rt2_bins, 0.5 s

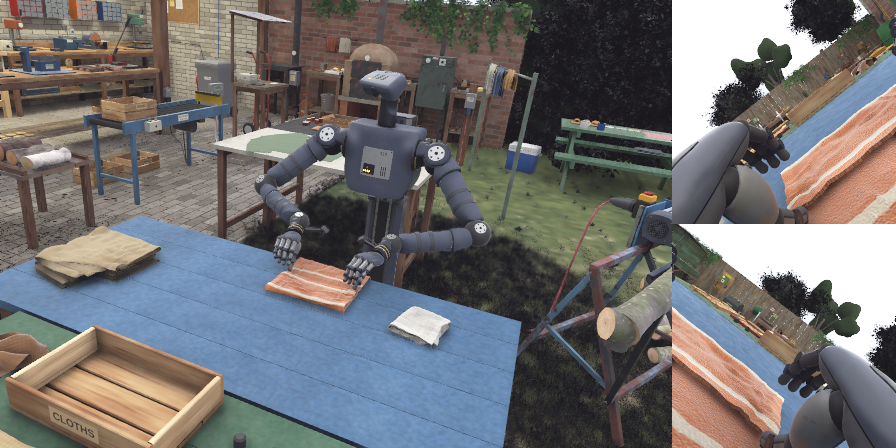R 589 -114 846, 65 18 -74, 71 19 67, 53, tips 15 13 124, 21 81 125, 4 80 125, -12 81 122, -28 82 109. L 585 116 844, 65 -14 -74, -72 17 -67, 53, tips 15 -13 125, 21 -81 125, 4 -80 125, -13 -81 122, -28 -83 109. Base. Camera 1919 585 1621, -86 -35 -38, -41 91 9

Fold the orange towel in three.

0 105 128 129 128 128 128 116 128 128 128 128 128 128 128 128 128 128 128 128 128 128 128 105 128 130 128 128 128 115 128 128 128 128 128 128 128 128 128 128 128 128 128 128 128 128 128 128
